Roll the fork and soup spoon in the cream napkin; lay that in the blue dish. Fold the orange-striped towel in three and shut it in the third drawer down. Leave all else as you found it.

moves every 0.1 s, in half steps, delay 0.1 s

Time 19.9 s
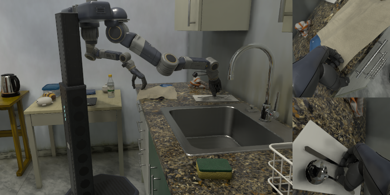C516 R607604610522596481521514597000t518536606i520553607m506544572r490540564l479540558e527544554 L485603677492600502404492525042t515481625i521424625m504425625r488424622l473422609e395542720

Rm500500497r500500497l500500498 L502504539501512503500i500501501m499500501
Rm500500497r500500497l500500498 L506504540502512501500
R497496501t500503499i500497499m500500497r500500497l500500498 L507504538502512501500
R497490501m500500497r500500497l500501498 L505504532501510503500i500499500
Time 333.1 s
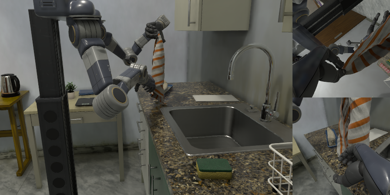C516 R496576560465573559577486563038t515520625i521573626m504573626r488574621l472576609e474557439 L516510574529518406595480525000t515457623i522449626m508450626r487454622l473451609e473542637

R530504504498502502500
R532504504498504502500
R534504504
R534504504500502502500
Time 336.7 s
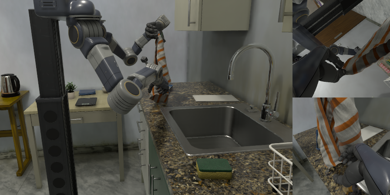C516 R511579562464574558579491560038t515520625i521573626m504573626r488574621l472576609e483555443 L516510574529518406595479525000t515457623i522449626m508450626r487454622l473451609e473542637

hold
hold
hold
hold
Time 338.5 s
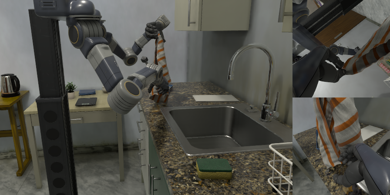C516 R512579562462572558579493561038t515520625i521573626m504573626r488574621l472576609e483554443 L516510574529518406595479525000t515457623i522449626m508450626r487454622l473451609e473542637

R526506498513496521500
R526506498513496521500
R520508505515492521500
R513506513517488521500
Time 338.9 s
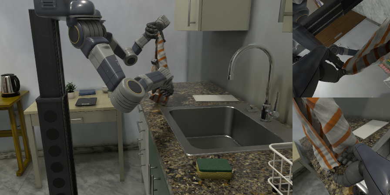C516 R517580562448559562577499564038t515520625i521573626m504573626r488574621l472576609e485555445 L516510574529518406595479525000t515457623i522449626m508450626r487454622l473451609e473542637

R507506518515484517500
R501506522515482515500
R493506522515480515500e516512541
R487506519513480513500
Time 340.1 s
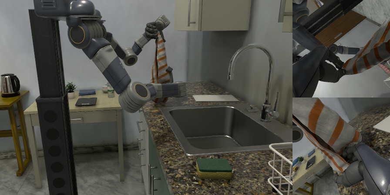C516 R514582570423534553557500582038t515520625i521573626m504573626r488574621l472576609e489560461 L516510574529518406595479525000t515457623i522449626m508450626r487454622l473451609e473542637

hold
hold
hold
hold
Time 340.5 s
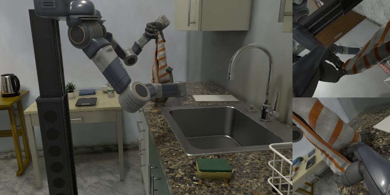C516 R514582570423534553557500582038t515520625i521573626m504573626r488574621l472576609e489560461 L516510574529518406595479525000t515457623i522449626m508450626r487454622l473451609e473542637

hold
hold
hold
hold
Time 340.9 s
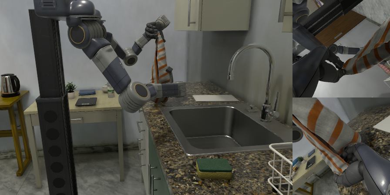C516 R514582570423534553557500582038t515520625i521573626m504573626r488574621l472576609e489560461 L516510574529518406595479525000t515457623i522449626m508450626r487454622l473451609e473542637

hold
hold
hold
hold
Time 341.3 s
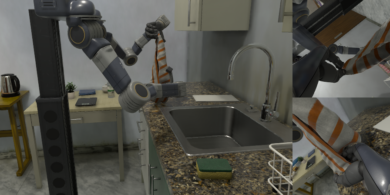C516 R514582570423534553557500582038t515520625i521573626m504573626r488574621l472576609e489560461 L516510574529518406595479525000t515457623i522449626m508450626r487454622l473451609e473542637

hold
hold
hold
hold
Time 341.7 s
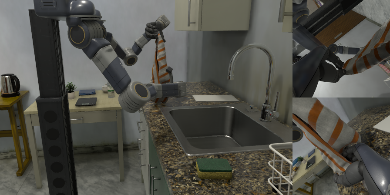C516 R514582570423534553557500582038t515520625i521573626m504573626r488574621l472576609e489560461 L516510574529518406595479525000t515457623i522449626m508450626r487454622l473451609e473542637

hold
hold
hold
hold
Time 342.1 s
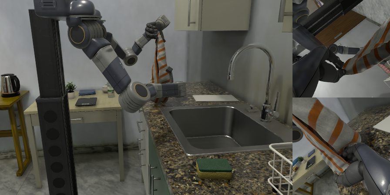C516 R514582570423534553557500582038t515520625i521573626m504573626r488574621l472576609e489560461 L516510574529518406595479525000t515457623i522449626m508450626r487454622l473451609e473542637

hold
hold
hold
hold
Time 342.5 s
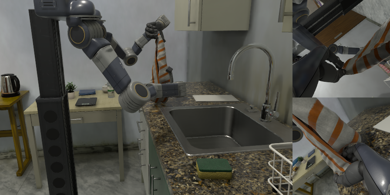C516 R514582570423534553557500582038t515520625i521573626m504573626r488574621l472576609e489560461 L516510574529518406595479525000t515457623i522449626m508450626r487454622l473451609e473542637

hold
hold
hold
hold
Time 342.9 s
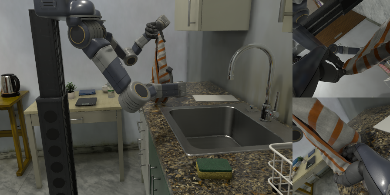C516 R514582570423534553557500582038t515520625i521573626m504573626r488574621l472576609e489560461 L516510574529518406595479525000t515457623i522449626m508450626r487454622l473451609e473542637

hold
hold
R500502500502496502500t500504500i500495500m500496500r500497500l500497500
R504502502502490504500t500506500i500494500m500494500r500496500l500495500
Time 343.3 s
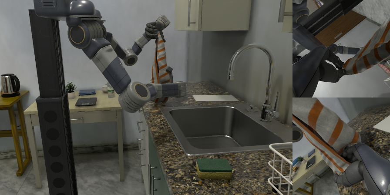C516 R514582570422534553556500583036t515521625i521572626m504572626r488573621l472575609e490560462 L516510574529518406595479525000t515457623i522449626m508450626r487454622l473451609e473542637

R506502504502488504500t500506500i500493500m500494500r500496500
R506502506502488504500t500506500i500493500m500494500r500496500l500495500
R506502504502488502500t500506500i500493500m500494500r500496500l500495500
R506502504504488502500t500506500i500493500m500494500r500496500l501494500
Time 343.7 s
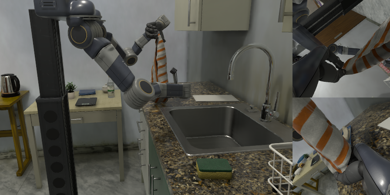C516 R516583571416531546548501588019t515528625i521562626m504564626r488567621l472568609e495558467 L516510574529518406595479525000t515457623i522449626m508450626r487454622l473451609e473542637

R506502504504490504500t500505500i500493500m500494500r500496500l501494500
R504502504502490504500t500506500i500493500m500494500r500496500l500494500
Rt499506499i500493499m500494499r500496500l500495500
Rt499506500i500493499m500494500r500496500l500494500
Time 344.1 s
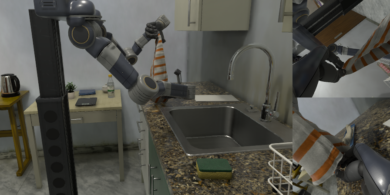C516 R517583572413528540542500591004t515536625i521554626m504556626r488562621l472561609e498556473 L516510575529518406595479525000t515457623i522449626m508450626r487454622l473451609e473542637

Rt500505500i500494499m500494500r500496500l500494500
Rt500505500i500495499m500495500r500496500l500494500
Rt500508499m500494499r500496500l500494500
Rt500508499r500496500l500494500
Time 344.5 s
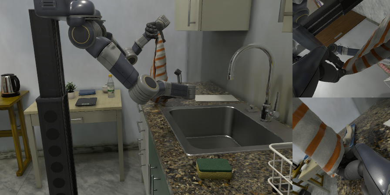C516 R517583572413528540542500591000t515538626i521551626m504551626r488557621l472553610e498556473 L516510574529518406595479525000t515457623i522449626m508450626r487454622l473451609e473542637

Rt501516494i499491496m501495497r500490500
Rt503529487i498484493m501493496
Rt505537480i497478489m501490494
Rt505536481
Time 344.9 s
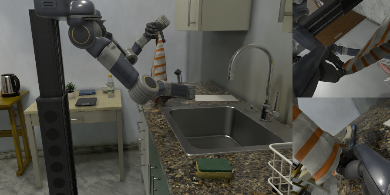C516 R517583572413528540542500591000t514542625i520551626m503549625r488548621l472549610e498556473 L516510574529518406595479525000t515457623i522449626m508450626r487454622l473451609e473542637

Rm502491495
hold
Ri497478490
hold
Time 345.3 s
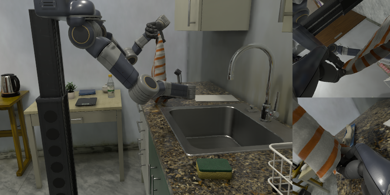C516 R517583572413528540542500591000t515543624i522551626m504548625r488547621l472549610e498556473 L516510574529518406595479525000t515457623i522449626m508450626r487454622l473451609e473542637

Rt504533482
hold
hold
hold
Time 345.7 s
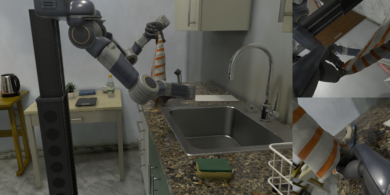C516 R517583572413528540542500591000t515543624i522551626m504548625r488547621l472549610e498556473 L516510574529518406595479525000t515457623i522449626m508450626r487454622l473451609e473542637

hold
hold
hold
hold
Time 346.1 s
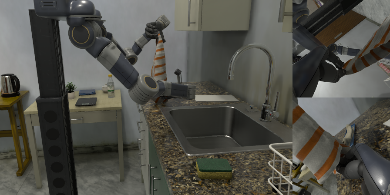C516 R517583572413528540542500591000t515543624i522551626m504548625r488547621l472549610e498556473 L516510574529518406595479525000t515457623i522449626m508450626r487454622l473451609e473542637

hold
hold
hold
hold
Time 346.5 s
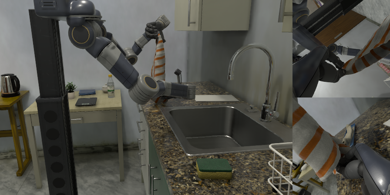C516 R517583572413528540542500591000t515543624i522551626m504548625r488547621l472549610e498556473 L516510574529518406595479525000t515457623i522449626m508450626r487454622l473451609e473542637

hold
hold
hold
hold
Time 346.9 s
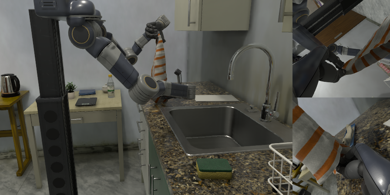C516 R517583572413528540542500591000t515543624i522551626m504548625r488547621l472549610e498556473 L516510574529518406595479525000t515457623i522449626m508450626r487454622l473451609e473542637

hold
hold
hold
hold
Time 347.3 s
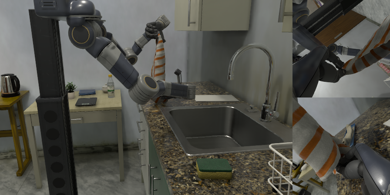C516 R517583572413528540542500591000t515543624i522551626m504548625r488547621l472549610e498556473 L516510574529518406595479525000t515457623i522449626m508450626r487454622l473451609e473542637

hold
hold
hold
hold
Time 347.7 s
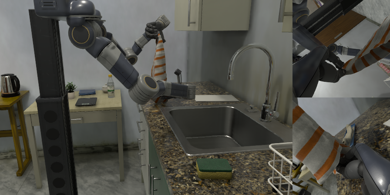C516 R517583572413528540542500591000t515543624i522551626m504548625r488547621l472549610e498556473 L516510574529518406595479525000t515457623i522449626m508450626r487454622l473451609e473542637

hold
hold
hold
R493494488498504498500 L496498500502486508500
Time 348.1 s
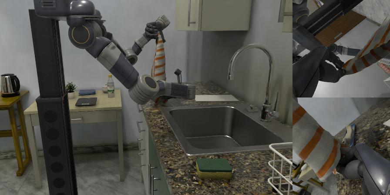C516 R517583572413528540542500591000t515543624i522551626m504548625r488547621l472549610e498556473 L516510574529518406595479525000t515457623i522449626m508450626r487454622l473451609e473542637

R485490479498508496500 L496498502503474518500
R481488475498510494500e477508455 L496498502503470522500
R481486475496510494500 L496498500503470522500
R484486473496510494500 L498500500505470520500
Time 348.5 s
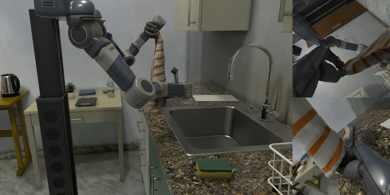C516 R514581567417532546548500587000t515543624i522551626m504548625r488547621l472549610e493558463 L516510575545526414589493544000t515457623i522449626m508450627r487454622l473451609e467545639

R483488475496510496500 L500500502505470520500e475502517
R483488475496510496500 L500498502503470520500
R485486475498510494500 L498498500503470522500
R487486475498510494500 L498498500505470522500
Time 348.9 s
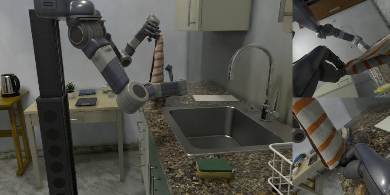C516 R511579562422537551555500583000t515543624i522551626m504548625r488547621l472549610e486560455 L517510576558537427577505564000t515457623i522449626m508450627r487454622l473451609e461546642

R487486475496510494500 L498500500505470520500
R492484471496510494500 L500500500503470520500
R496484468494512492500e476492465 L500500502501470522500e479492515
R500484464494512492500e478486461 L502502502501472522500
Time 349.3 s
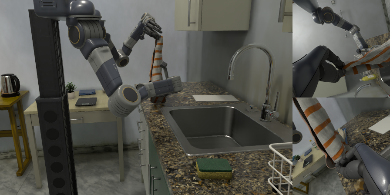C516 R510576556429542557562500578000t515543624i522551626m504548625r488547621l472549610e480560447 L518511578566549443559514580000t515456623i522448626m508450627r487454622l473451609e457545645

R504482458493512490500 L502502502501472524500
R511480457493512490500 L504504502499472524500
R513480457493512490500 L504504500499472522500
R513480457493512490500 L504504500501472522500
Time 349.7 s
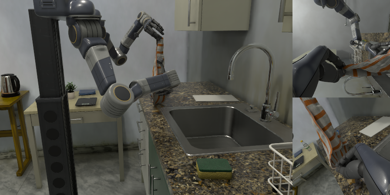C516 R513572547439551560570499572000t515543624i522551626m504548625r488547621l472549610e475557439 L519512579567560457537523590000t515456623i522448626m508450627r487454622l473451609e454543647

R514480459493512488500 L502504500501472524500
R514482459493512488500e484480469 L504504502499470524500e491476517
R512482459493512490500 L504506502499470524500
R514478459493512490500 L504506500499472522500m497513493
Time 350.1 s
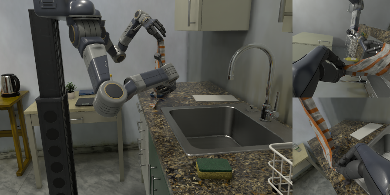C516 R516569538449559563576496565000t515543624i522551626m504548625r488547621l472549610e471553432 L520514580562572471512528595000t515456623i522448626m508450627r487454622l473451609e452538651

R514478461491512489500 L504506500499472522500
R514478467489512489500 L506506502497472524500
R514478471489512489500 L504506502495472524500
R512478475488512491500 L504508500493472522500e495476512
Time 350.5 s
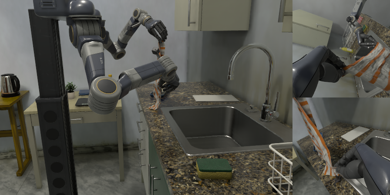C516 R521564531460568562581495558000t515543624i522551626m504548625r488547621l472549610e468548427 L522516580554582481486530594000t514455623i522448626m502451627r487454622l473451609e452533653

R511478477486512491500 L504508500491472521500
R511476477486510491500 L504508502491472523500
R511476477486510491500e509462481 L504508502493472524500
R513478477486512491500e507462480 L506510500493472522500
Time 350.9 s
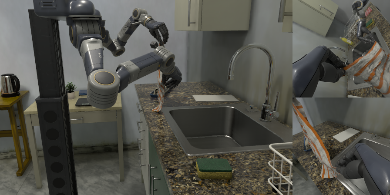C516 R524560525470576558586495551000t515543624i522551626m504548625r488547621l472549610e469541422 L523519581542590486461531587000t514455623i522448626m502451627r487454622l473451609e452528655

R513478477487512489500 L506510500493472522500
R511476477487512489500 L504510500493472522500
R511476477486512491500 L504510500493472522500
R511476479486510491500 L506512500491472523500
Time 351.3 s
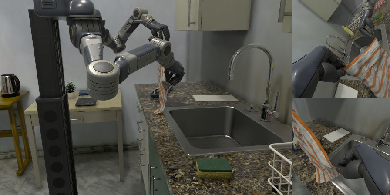C516 R528555520481584552590493544000t515543624i522551626m505548624r488547621l472549610e470534419 L524521581529595489439527574000t514455622i522448626m502451627r487454622l473451609e453523656

R513476481486510491500 L506514500491470523500
R513474483486512491500 L506514502493470520500e506478504
R511474483484512493500 L506512502493468514500e504478504
R507474484482512493500 L504512500493466510500
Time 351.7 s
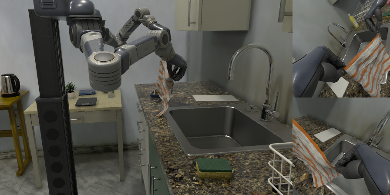C516 R531550516491590543593492537000t515543624i522551626m505548624r488547621l472549610e473527417 L525525582517598488420521556000t514455622i522448626m502451627r487454622l473451609e455519657

R507474486480514495500 L502514498494466506500
R509472488480514495500e536446506 L502516498494464504500
R509472490480514495500e534442504 L504516500494464504500
R509472490480514495500 L504516500496464506500
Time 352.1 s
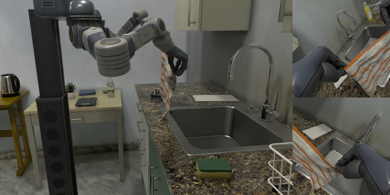C516 R534544512498595530596493528000t515543624i522551626m505548624r488547621l472549610e480515418 L527528582516598488407520532000t514455622i522448626m502451627r487454622l473451609e456517657

R509472490480514495500 L504516498496464506500
R509472490480514495500 L504516498494462506500
R509472490480514495500 L502518498494462506500
R509472490480514495500 L502518498494464504500
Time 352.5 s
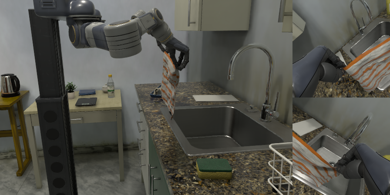C516 R537538510505599516598492519000t515544624i522551626m505547624r488547621l472549610e487504421 L528532581515598488401516504000t514455622i522448626m502451627r487454622l473451609e461514655

R509474490482514495500 L504516498496466504500e533486486
R504482494488508497500 L502508498498478502500e523486491
hold
L496500500
